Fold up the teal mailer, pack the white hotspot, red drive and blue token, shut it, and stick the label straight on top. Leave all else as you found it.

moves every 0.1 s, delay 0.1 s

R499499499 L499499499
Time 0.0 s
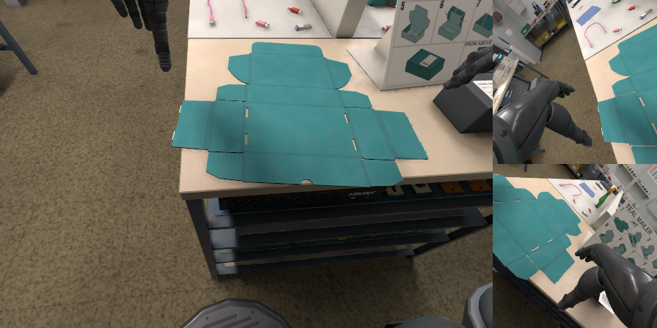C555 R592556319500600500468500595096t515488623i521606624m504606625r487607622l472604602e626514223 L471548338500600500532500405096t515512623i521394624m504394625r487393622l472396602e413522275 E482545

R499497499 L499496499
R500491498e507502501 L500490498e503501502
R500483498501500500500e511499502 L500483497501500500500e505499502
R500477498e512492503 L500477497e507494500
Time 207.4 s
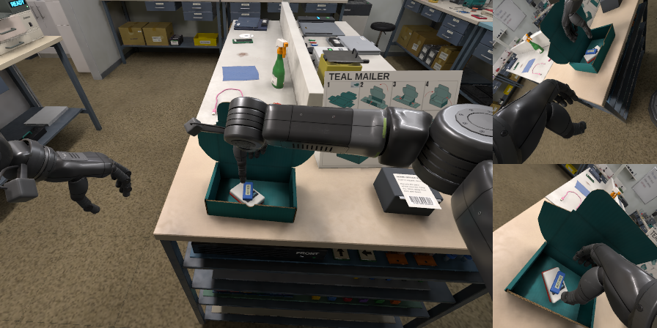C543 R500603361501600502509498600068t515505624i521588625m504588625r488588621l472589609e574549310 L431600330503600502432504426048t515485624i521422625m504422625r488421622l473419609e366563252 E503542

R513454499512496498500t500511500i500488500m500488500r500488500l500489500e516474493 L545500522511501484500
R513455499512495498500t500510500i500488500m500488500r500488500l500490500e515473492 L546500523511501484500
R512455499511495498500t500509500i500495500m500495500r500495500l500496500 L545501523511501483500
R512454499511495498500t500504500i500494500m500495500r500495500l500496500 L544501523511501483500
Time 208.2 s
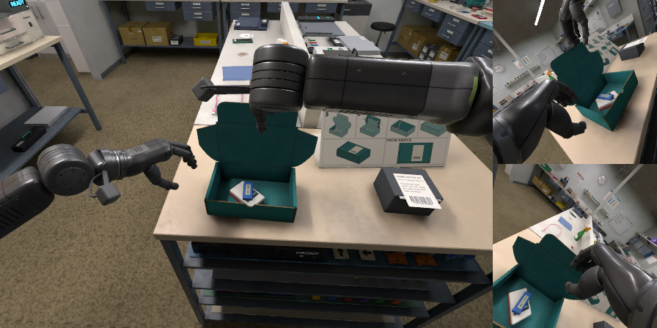C543 R509568364504594533496467594031t515523624i521569626m504570625r488570622l472572610e586533304 L468601351546584528444553436048t515485624i521422625m504422625r488421622l473419609e379589269 E503542

R502490538i500501500e491499503 L531526523506500491500
R500498533501499500500i500503500e489503505 L520528518503500495500
R500501518m500501500e494503503 L509517508
hold
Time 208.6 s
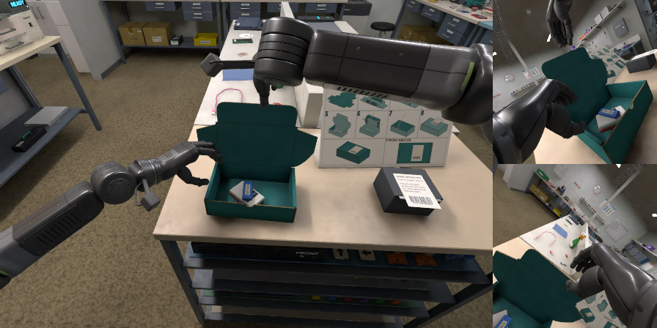C544 R509565378504593537494463593028t515525624i521569625m504568625r488570622l472572610e582533305 L479610359556575534450564441048t515485624i521422625m504422625r488421622l473419609e388598272 E503542

L501498497
R501499497
hold
hold
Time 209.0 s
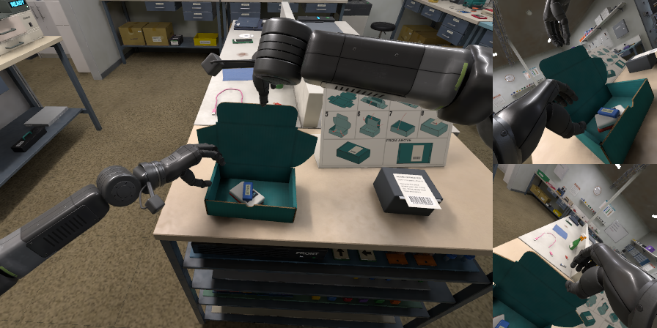C543 R509565378504593537494463593029t515525624i521569625m504569625r488570622l472572610e582533305 L479610359556575534450564441048t515485624i521422625m504422625r488421622l473419609e387598273 E503542

L500499500
R500500499 L500498500
hold
hold
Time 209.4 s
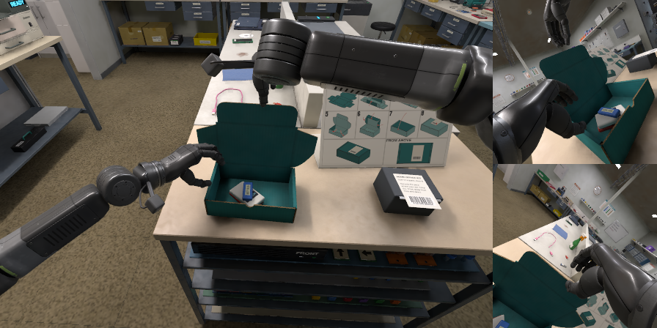C544 R509565378504593537494463593029t515525624i521569625m504569625r488570622l472572610e582533305 L479610360556575534450564441048t515485624i521422625m504422625r488421622l473419609e387598272 E503542

hold
R501505498 L501503499
R501512497 L501507499
R501516497 L501510498
R500515497 L500510498
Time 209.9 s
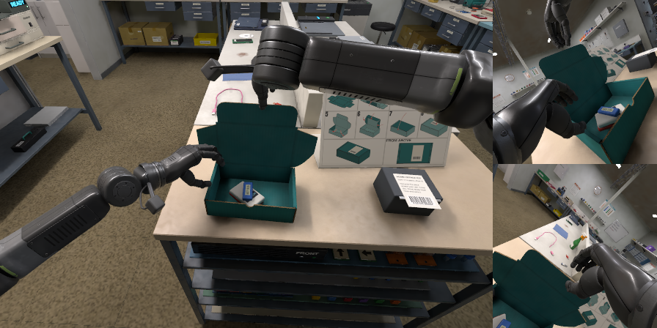C544 R509569378504593537494463593029t515525624i521569625m504569625r488570622l472572610e582535306 L479612360556575534450564441048t515485624i521422625m504422625r488421622l473419609e388599272 E503542

R500515496 L500510498
R500514496 L500511498500499500500
R501509498 L501509499
Lt498508501
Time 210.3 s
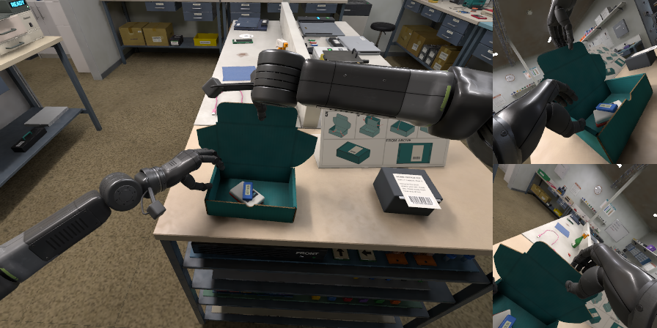C543 R509575377504593537494463593029t515525624i521569625m504569625r488570622l472572610e583539307 L478615360556575535451565441040t517477623i521422625m504422625r488421622l473419609e388600272 E503542

Lt497511502
Lt497513502
Lt496515502
Lt496516501
Lt496517501
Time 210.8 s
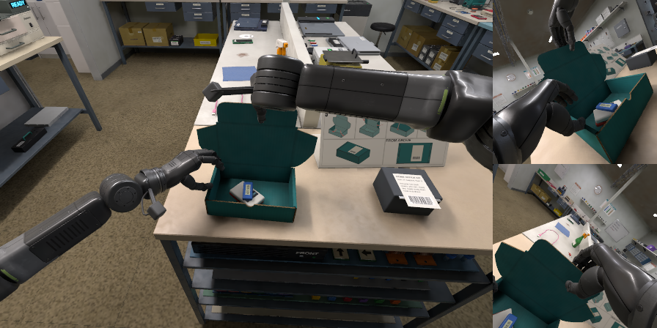C543 R508575377504593537494463593029t515525624i521569625m504569625r488570622l472572610e582539307 L478614360556575535451565441041t517478624i521422625m504422625r488421622l473419609e388600272 E503542

R502499500 Lt495518501
Lt495519501
Lt495521500
Lt495521500
Lt495522500
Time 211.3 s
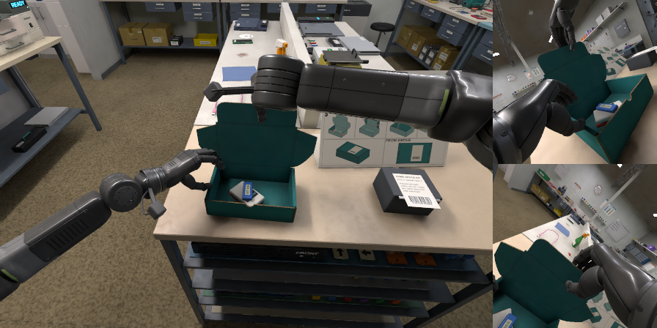C543 R509575377504593537494463593029t515525624i521569625m504569625r488570622l472572610e583539307 L478614360557575535452565441042t516479624i521422625m504422625r488421622l473419609e388600272 E503542

Lt495523500
Rt500502500i500499500m500498500r500498500l500498500 Lt495524499
Rt500505500i500496500m500495500r500495500l500495500
Rt500505500 Lt495525499
Rt500505500i500496500m500495500r500495500l500494500 Lt495525499
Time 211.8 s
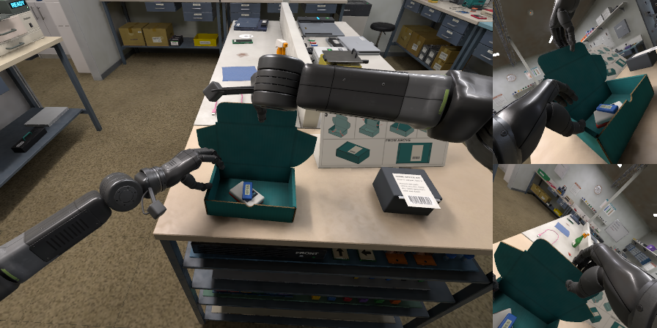C543 R509575377504593537494463593022t515529624i521566625m504565625r488566622l472568610e582539307 L478614360557574535452565441044t515481624i521422625m504422625r488421622l473419609e387600272 E503542

Rt500504500i500496500m500495500r500495500l500494500
Rt500504500i500496500m500495500r500495500l500494500 Lt495525498
Rt500504500i500496500m500495500r500495500l501494500 Lt495525498
Rt500504500i500495500m500495500r500495500l501494500 Lt495525498
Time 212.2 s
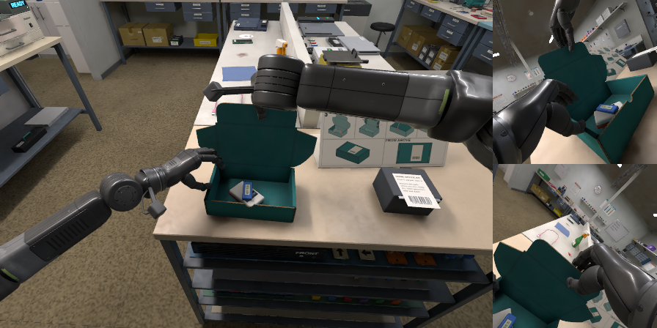C543 R509575377504593537494463593012t515534624i521562625m504559625r488560622l472561610e582539307 L478614360557574536452565441046t515482624i521422625m504422625r488421622l473419609e388600272 E503542

Rt500504500i500495500m500495500r500495500l500494500
Rt500505500i500495500m500495500r500495500l500494500 Lt495523498
Rt500505500i500495500m500494500r500495500
Rt500505500i500495500r500496500 Lt496521499
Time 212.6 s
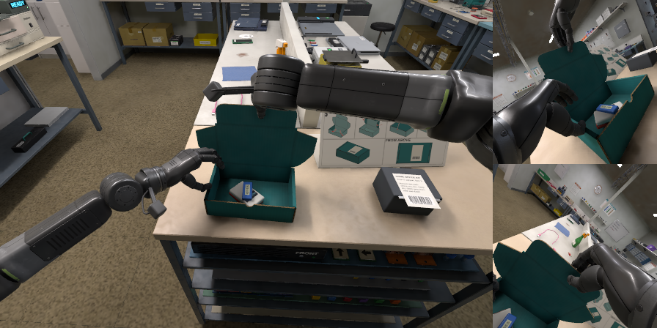C543 R509575377504593537494463593002t515538625i521557626m504554626r488554622l472554610e582539307 L478614360557574536452565441046t515483623i521422625m504422625r488421622l473419609e388600272 E503542

Rt499500500i500494500m500499500r500497500 Lt496519499
Rt501511496i499495498m500497498r500496500l500497499 Lt496517499
Rt502522490i499490495m501494496 Lt497515499
Rt504532484i499486492m501492495 Lt497514499
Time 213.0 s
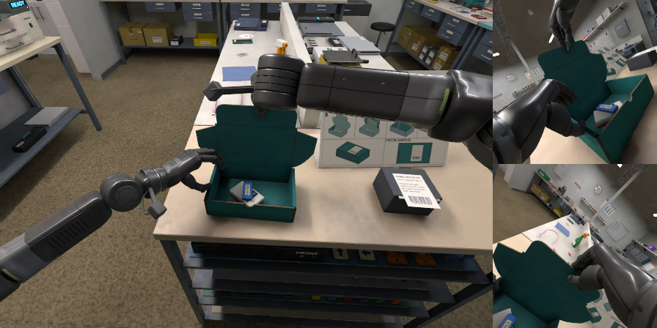C543 R509575377504593537494463593000t515539624i521554626m504552625r487551622l472552609e582539307 L478614360557574535452565441045t515482622i521422625m504422625r488421622l473419609e388600272 E503542

Rt503530485r501495497l501498499
R500499497503500500500t503528486r501494497
R499500493506500500500m500492496
R499501489507500500500r501495498e505499498
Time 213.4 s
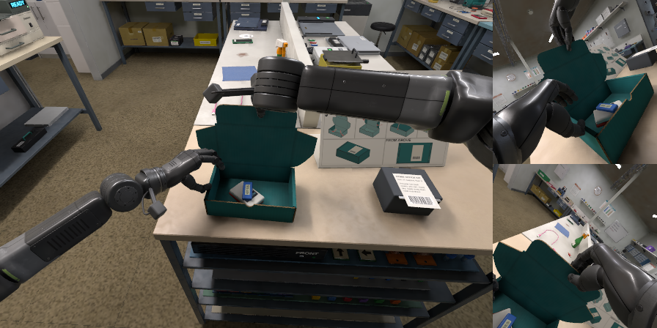C543 R509575376504591540493460591000t516541624i523554625m504552625r487550622l472552609e583539306 L478614360557575535451565441045t516481621i521422625m504422625r488421622l473419609e388600272 E503542

R499502488508500500500
R499503488510501499500
R499505488512501499500
R499507488514501499500
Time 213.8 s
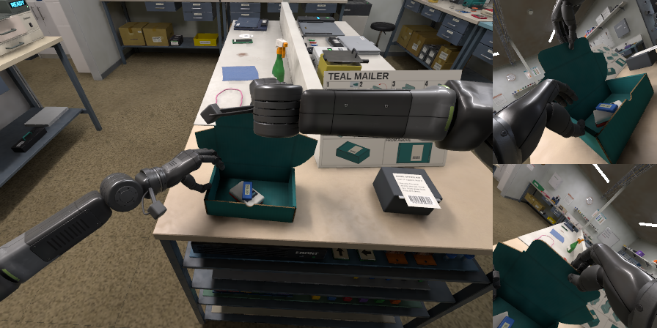C543 R508575371506585552493448585000t516541624i523554625m504552625r487550622l472552609e584539306 L478614360556575535451565441044t516481621i521422625m504422625r488421622l473419609e388600272 E503542

R499510487516500498500
R499513488517500498500e495513504
R499516490518501498500t502527487i497485493r501494497l502498499e494515504
R499519492519501499500e490518506
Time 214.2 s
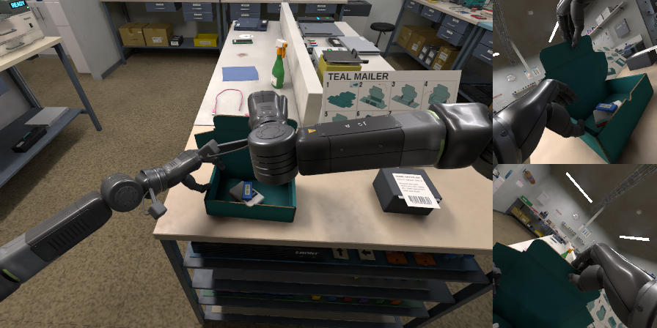C543 R508577367508570571491429570000t516542624i522555625m503552625r487551622l472553609e583544308 L478614360556575535451565441045t515481621i521422625m504422625r488421622l473419609e388600272 E503542

R500521494519501499500 Le499499500
R500524497518500498500t504527487i500485494r501495498l501499500
R501524499518500498500 Lt499515501
R501525499518500498500
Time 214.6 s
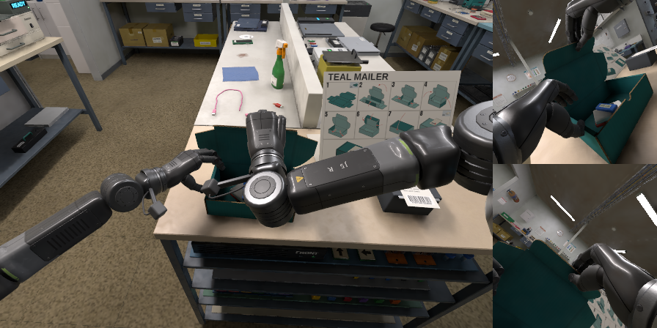C543 R508582365509547588489413548000t516542624i522555625m503553625r487550622l473552609e579551310 L478614360557575535451565441046t515482621i521422625m504422625r488421622l473419609e387599273 E503542

R500522500518501498500e487531504
R500520502518501498500e491537501
R500521503518500498500e492539499
R500521505518500498500e492538497 Lt499514501
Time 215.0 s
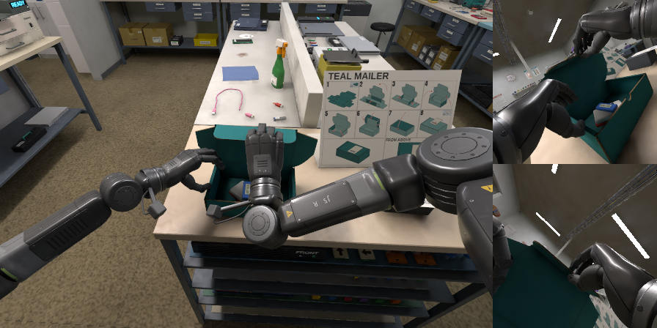C543 R508587365510522597487404523000t516541624i523554625m503552625r487549621l473552609e575563310 L478614360556575535451565441045t515482621i521422625m504422625r488421622l473419609e387599273 E503542

R501521505517500498500t503529486m501492497r501498499l500499500e492536496
R500511503507500498500e501525495
R500500501496500499500e512513494
R500492499488500501500e518506494
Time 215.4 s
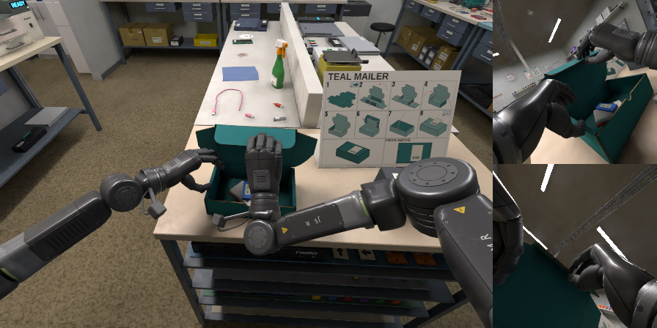C543 R508589365511508599485402510000t516541624i523555625m504553625r488549622l473551609e576573308 L478614360556575535451565441045t516482621i521422625m504422625r488421622l473419609e387599272 E503542

R500490498487499501500
R499493499491499501500t502529485i497484493r500498499l500499500
R499497500496500500500
R500501501
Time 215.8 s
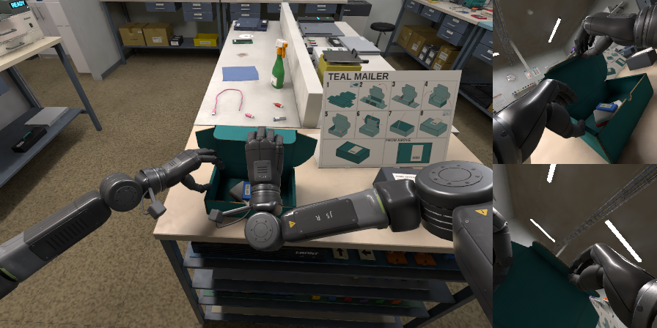C543 R507586364510520598487403521000t516541624i522554625m504552625r487550622l473550609e580572307 L478614360556575535451564441046t516482621i521422625m504422625r488421622l473419609e387599272 E503542

hold
hold
R500497502494500501500t501517493i499491497m501496498r500499500
R500492501489500501500t500502500i500499500m500499500r500499500 Lt498513501
R500487494486500501500t500499500i500501500m500501500r500501500l500501500
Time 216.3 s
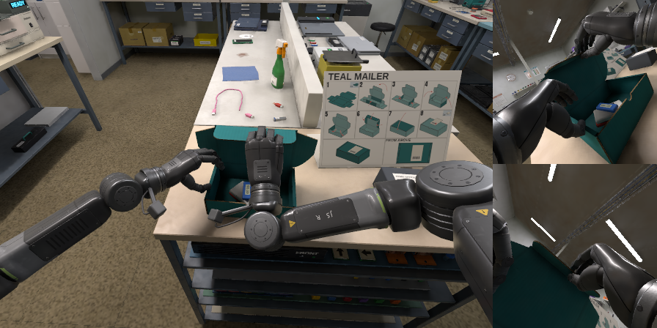C543 R507586364510524597487404525000t516541624i521555625m504553625r487550622l473550609e581571307 L478614360556575535451564441046t516482621i521422625m504422625r488421622l473419609e387599272 E503542

R499485485486500501500t500499500i500502500m500502500r500502500l500502500
R498483477487500502500t500499499r500503500l500503500e503488501 Lt497513500
R501485473489500502500t500498500i500503500m500503500r500503500l500504500e505490500 L501506499
R521494480489497504500t500492500i500507500m500509500r500510500l500512500e528492490 L500498498
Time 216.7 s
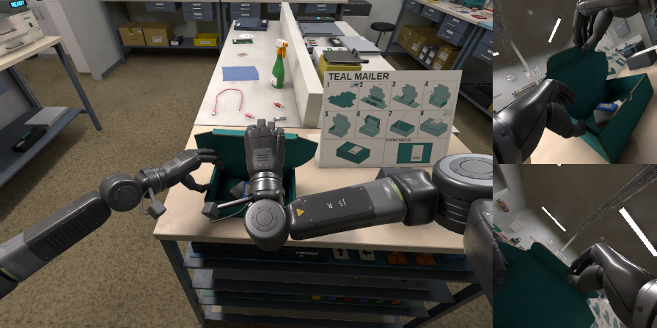C543 R507580357509542590489410543002t516539624i521557626m504555626r487552622l473552609e583566307 L478614360556575535451564441045t516482621i521422625m504422625r488421622l473419609e387599272 E503542

R544504490489494506500t500487500i500513500m500511499r500515500l500515500e555495475 L496488499
R558509497489493507500t499483500i500516500m500515500r500519500l499517500e570492463 L486480503500499501500t497511501
R560510496489492508500t499483500i500516500m500516500r500518500l500517500e569490453 L476476508499497501500t499503501
R557510496489492508500i500509500m500513500l500512500e564489446 L467476511498496502500t501493503
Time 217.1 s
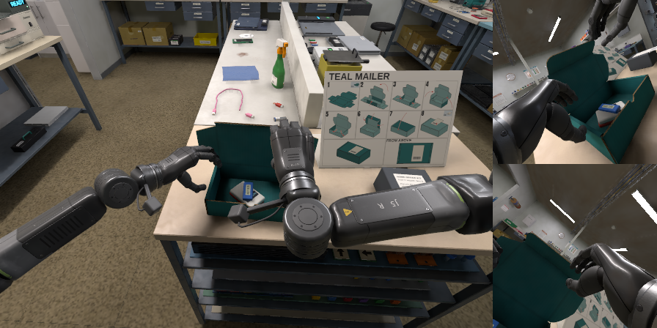C544 R523583353498556583492417555031t515524624i521572626m504568625r487569622l472569609e608563294 L474609360555576535451563440057t513494622i521422625m504422625r488421622l473419609e384595271 E503542

R557510496488492508500r500507500l500509500e559489438 L461478514498496502500t502491502
R556511501488492508500e550488436 L461480517498495502500
R554511509488493508500 L464480521498493501500
R542511525490494507500 L476483529499491500500t500498500
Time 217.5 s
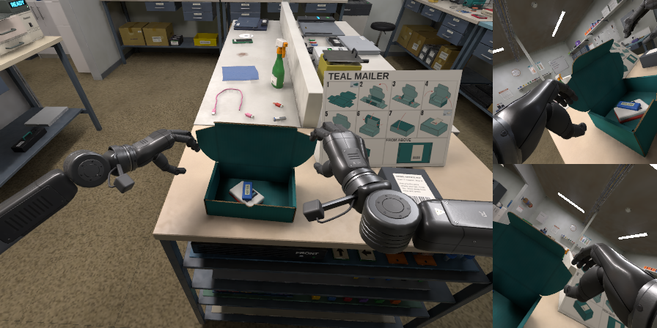C543 R545588353483567572493427568048t515515624i521578626m504579625r487579622l472580609e629558270 L459601367551578536454560435049t515486624i521422625m504422625r488421622l473419609e380588271 E503542

R528510540492495505500 L490487537499488500500
R515510552493497504500e491496517 L503492543500487499500
R507508556494498503500e484494529 L510494545501486498500
R502508557495499502500e478496536 L514495545501485498500
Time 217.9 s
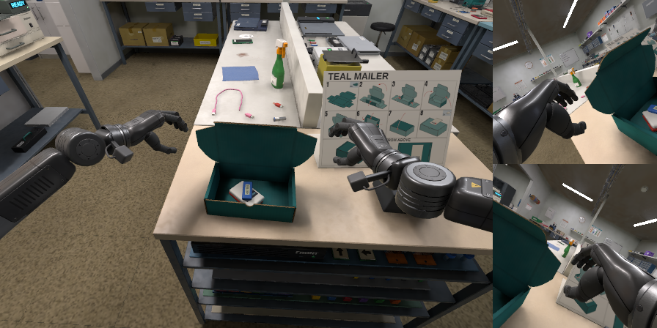C543 R555593369474574562495435575048t515515624i521578626m504579625r487579622l472581609e627557272 L455596383546578543466560428048t515485624i521422625m504422625r488421622l473419609e387589281 E503542

R501507552496499501500e477498534 L514495540501486499500
R500503532 L510495525501491499500
R500499511
L500499499501499500500
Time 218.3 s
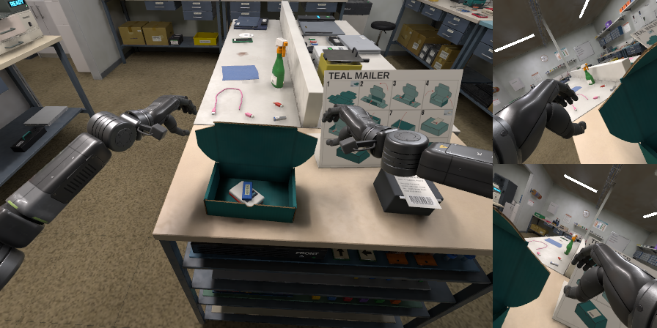C544 R556595386472577558495439579048t515515624i521578626m504579625r487579622l472581609e621556280 L459595396540577550478561424048t515485624i521422625m504422625r488421622l473419609e396593287 E503542

hold
R498499499500500500500
hold
hold
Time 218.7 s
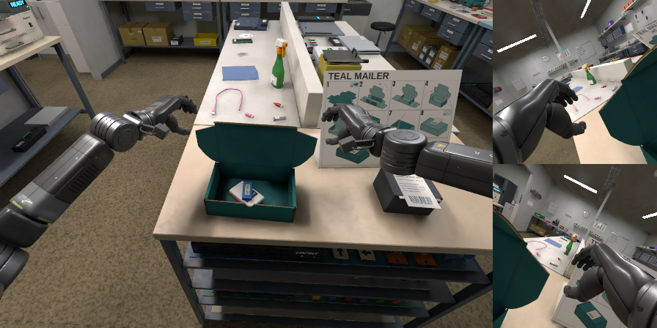C544 R556595386472576558495438579048t515515624i521578626m504579625r487579622l472581609e621556281 L459595396540577551478561424048t515485624i521422625m504422625r488421622l473419609e396593288 E503542

R500499499
L500498498
R499498497 L499498497
hold
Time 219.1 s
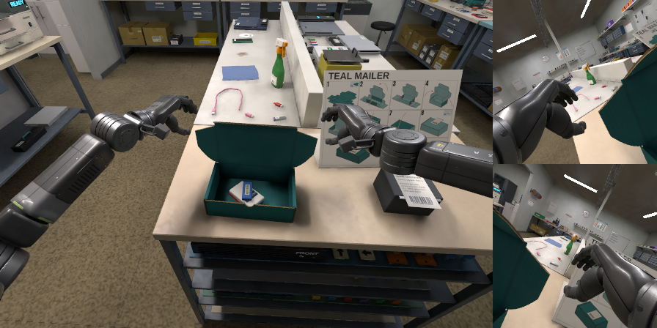C544 R556595386472576558495438579048t515515624i521578626m504579625r487579622l472581609e621556281 L459595396540577551478561424048t515485624i521422625m504422625r488421622l473419609e396593288 E503542

hold
hold
R491499499 L508498497
R482498499 L517497494500499500500
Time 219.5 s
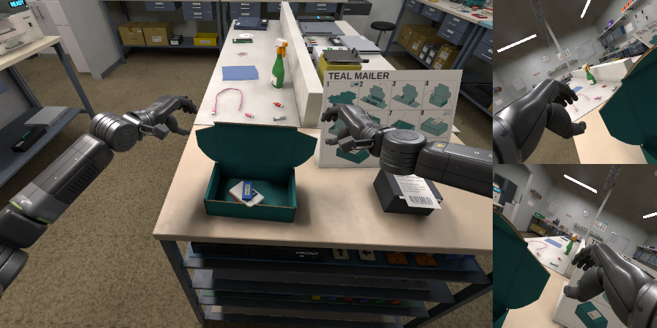C544 R555595386472576558495438579048t515515624i521578626m504579625r487579622l472581609e621556281 L460595396540577551478561424048t515485624i521422625m504422625r488421622l473419609e396593288 E503542

R476497498500499500500 L521497491
R479497497 L518497490
R485498491 L510498486
R492499485e502497498 L503499482
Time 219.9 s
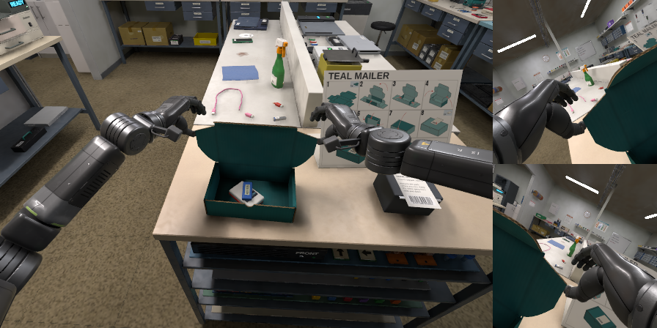C544 R546594383471577558494438579048t515515624i521578626m504579625r487579622l472581609e618556284 L467594391539577551479561424048t515485624i521422625m504422625r488421622l473419609e400597288 E503542

R498500481 L498499481
R498499481 L498499481
R497500482t501500500 L500500483
R495501485 L502502484t501500501
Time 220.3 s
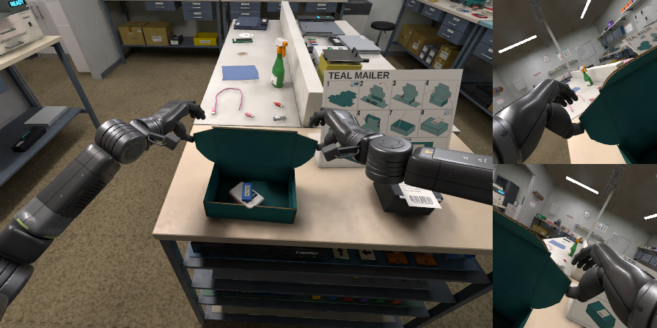C544 R545594377471576558494438579048t514516624i521578626m504579625r487579622l472581609e621556282 L467594384539577551479561424048t514484624i521422625m504422625r488421622l473419609e397599284 E503542

R494502487 L503502486
R493502487 L504502487
R492502488 L505502488
R491502489t504499500 L506502488t505501500
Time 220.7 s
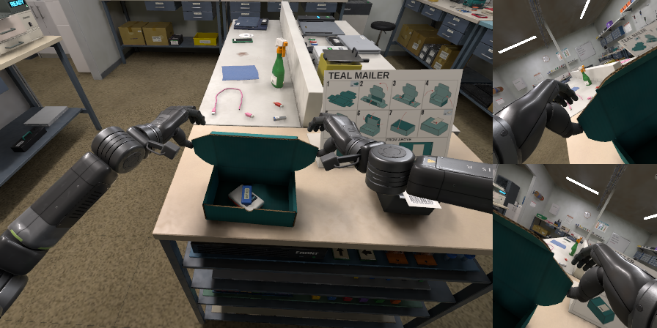C544 R544595373472576558494438578047t511516624i521578626m504579625r487579622l472581609e622557280 L467595380539577551479561424047t511484624i521422625m504422625r488421622l473419609e396601281 E503542

R490502491t506499500 L508502490
R489501492t508499501 L510502491t508501500
R488501493t509500501 L511501491
R488501494t509500501 L511501492t509500501
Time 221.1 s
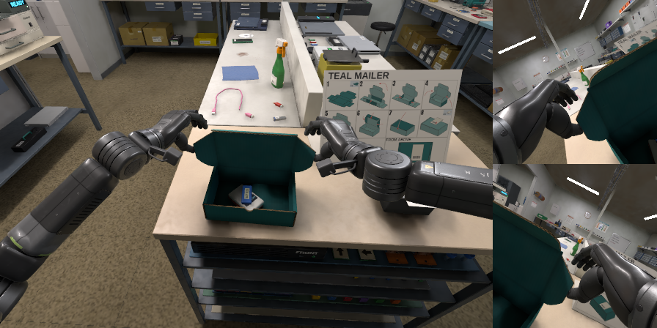C543 R541595370471577558493438578049t513514624i521578626m504579625r487579622l472581609e621557281 L470595377539577551478561424049t513485624i521422625m504422625r488421622l473419609e396602280 E503542

R488501496 L511501494
R488501497 L511501495t505499500
R488501498e493499508 L511501495
R487500497 L511500495t503499500
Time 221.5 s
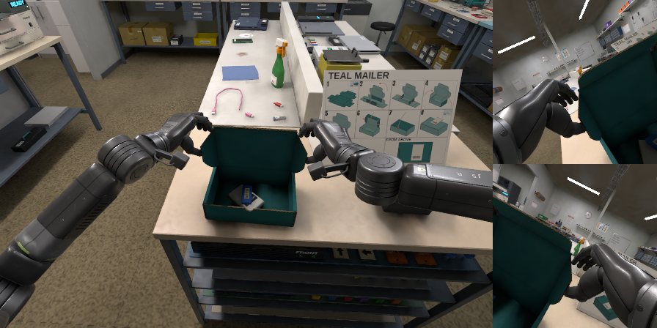C544 R536596368471577558494439579048t517515625i521578626m504579625r487579622l472581609e619558283 L474596374539577551479561424048t517485624i521422625m504422625r488421622l473419609e398605280 E503542

R487500497500500500500t502501500 L511499495500500500500t502499500
R487500497498500500500 L512500496499500501500
R487499499496500499500t501501500 L513499497496500502500t501499500
R485499501493499498500 L514499498494501503500
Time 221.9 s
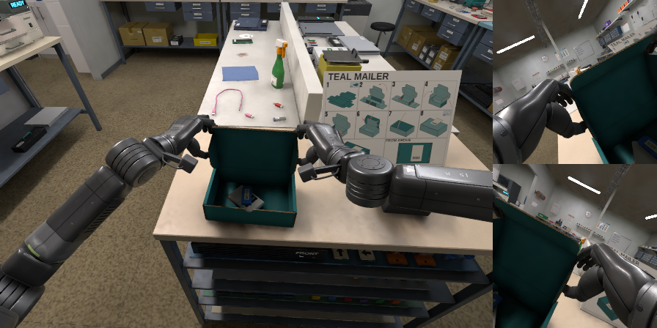C543 R532596367472578556494441580048t517515625i521578625m504579625r487579622l472581609e616557286 L478596373538579549478559422049t517486624i520422625m504422625r488421622l473419609e401606282 E503542

R485499502492499497500t501501500 L514499499492501504500t501498500
R486499501491498497500t501501500 L512499499492501504500
R491498500 L508498498
R496498499
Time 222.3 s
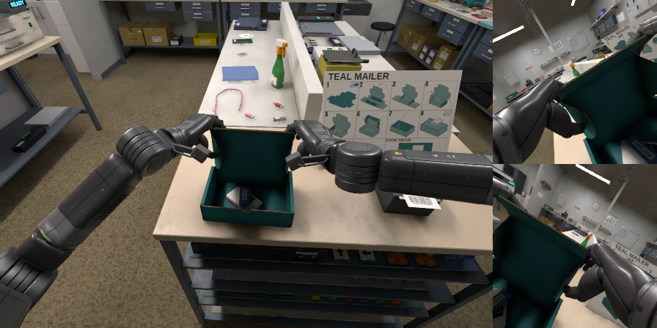C544 R528597368474585546490450586048t515515625i521578626m504579625r487579622l472581609e613552290 L482596372534585541474550417048t515484624i521422625m504422625r488421622l473419609e405603287 E503542

hold
hold
hold
R497504497503495502500t502501499 L499505496503506497500
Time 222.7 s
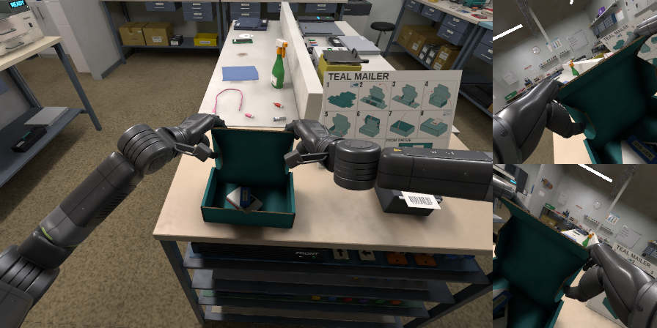C544 R527597368474585546490450586048t515515625i521578626m504579625r487579622l472581609e612552290 L482596372534585541474550417048t515485624i521422625m504422625r488421622l473419609e405603287 E503542

R495509494507490504500e510516491 L497510492506511495500
R495513490509487504500 L496513489508513494500
R495513488509487504500 L497512488508512494500
R496513487508488503500t502499501 L499513488508511495500
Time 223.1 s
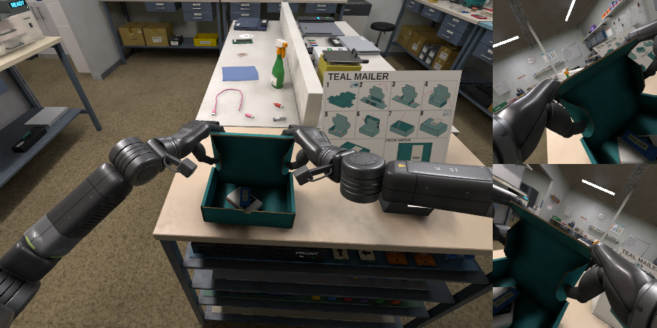C543 R525600365462578550480440578047t515517623i521579626m504579625r487579622l472581609e617560286 L482600369547578542465560428047t516483624i521421625m504422625r488421622l473419609e397603280 E503542

R497514487507488503500 L499514488507511496500
R497515488506489502500 L500514488505511497500t501501500
R498515489505490502500t502499501i499499500 L499514489504510498500
R498515489504492500500t502499501i499499500 L499513490503508499500t500501500
